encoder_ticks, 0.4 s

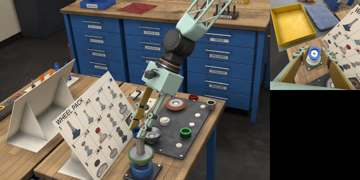R joints -28 33 107 64 19 91, 770 509 212, 29 49 -82, 86 -51 0, 47. Torso joints 145. Camera 239 1397 977, 44 -74 -50, -88 -46 -9
1728,2424,3270,2779,2267,3079,47,145

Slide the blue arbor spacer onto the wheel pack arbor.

1729,2449,3282,2877,2254,2975,37,145
